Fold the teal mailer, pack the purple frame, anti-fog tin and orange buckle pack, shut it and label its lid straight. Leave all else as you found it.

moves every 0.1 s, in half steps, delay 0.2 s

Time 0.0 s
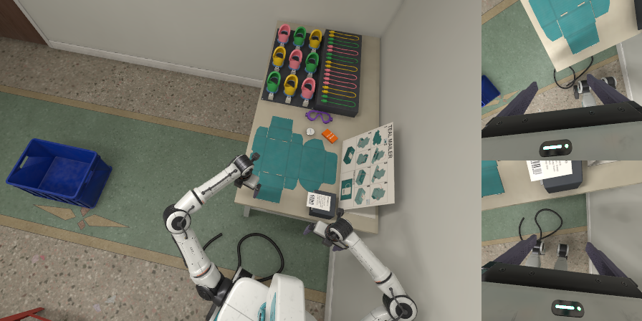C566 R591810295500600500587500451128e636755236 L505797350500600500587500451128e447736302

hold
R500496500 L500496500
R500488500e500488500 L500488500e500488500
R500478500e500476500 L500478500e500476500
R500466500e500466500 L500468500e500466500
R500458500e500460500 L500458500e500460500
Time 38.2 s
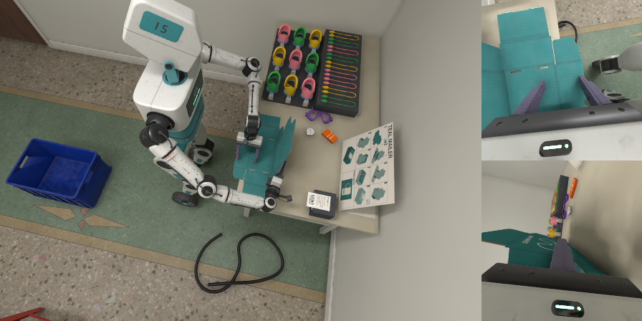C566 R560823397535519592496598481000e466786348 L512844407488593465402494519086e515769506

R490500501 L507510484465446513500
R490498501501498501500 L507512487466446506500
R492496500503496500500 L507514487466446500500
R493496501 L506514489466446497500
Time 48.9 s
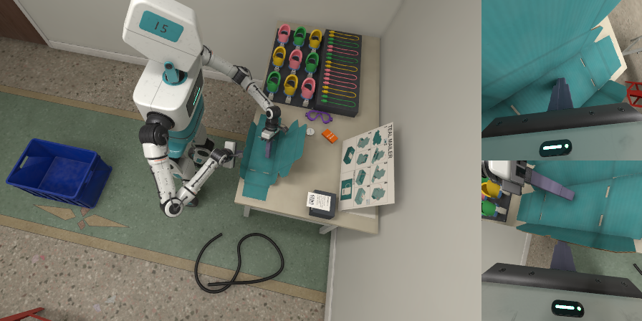C566 R508835415543577547491555417000e430789327 L542844413497586448446455429000e502790509

R541484490
R544494487
R542506489e523494503
R542514489
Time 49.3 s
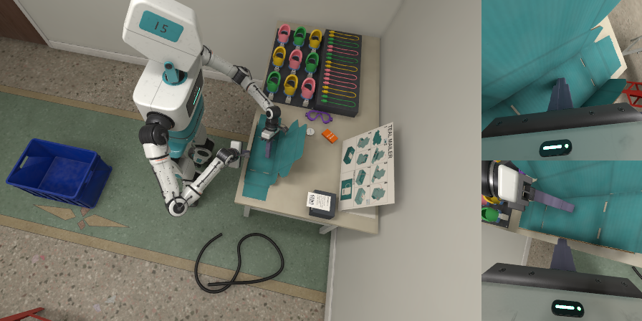C566 R516832414543577547491556417000e436788328 L542844413497586448446455429000e502790509

R538522490
R535528490
R525528492
R518524493
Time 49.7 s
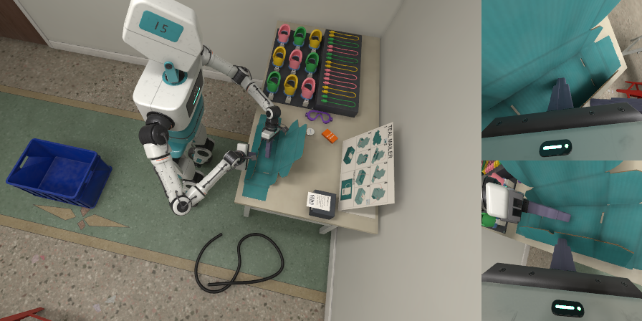C566 R524836412543577547491556418000e439788329 L542844413497586448446455429000e502790509

R516520493
R511518494499502501500
hold
hold
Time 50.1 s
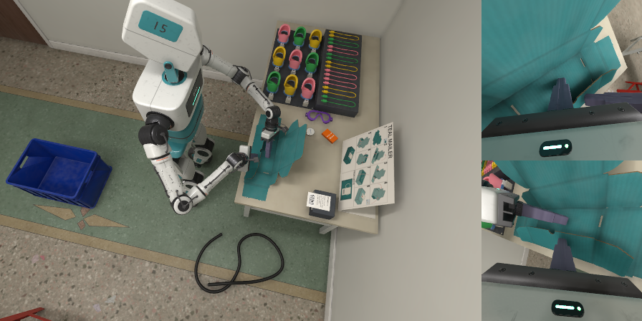C566 R525838412543576548491556418000e440789330 L542844413497586448446455429000e501790509

hold
hold
hold
hold
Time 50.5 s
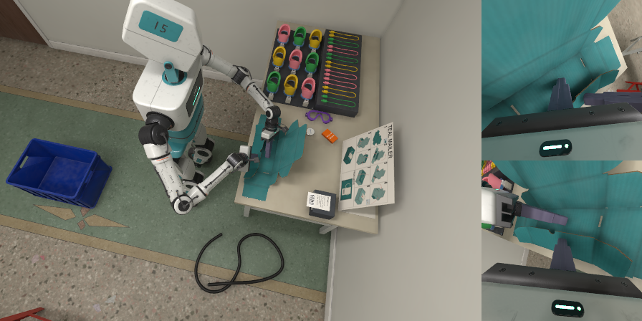C566 R525838412543576548491556418000e440789330 L542844413497586448446455429000e501790509

hold
R507510496
hold
hold
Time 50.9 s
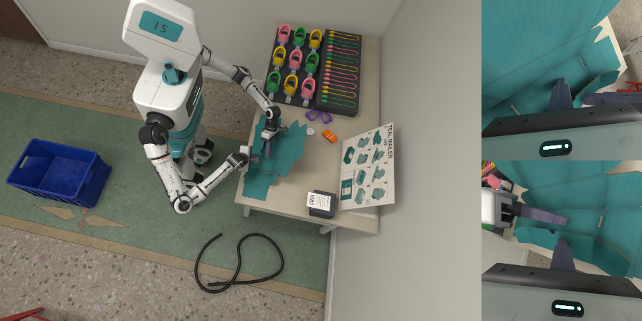C566 R525838412543576548491556418000e440789330 L542844413497586448446455429000e501790509

hold
R507510496
hold
hold
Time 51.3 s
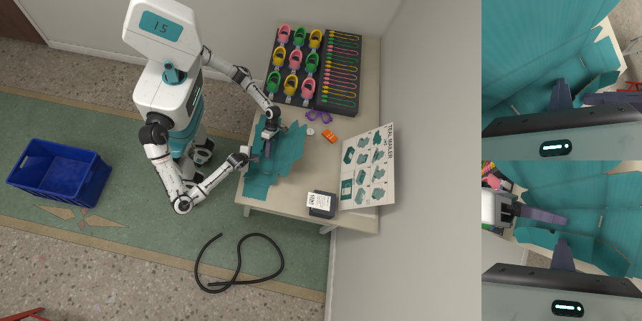C566 R525838412543577548491556418000e440789330 L542844413497586448446455429000e501790509

hold
hold
hold
hold
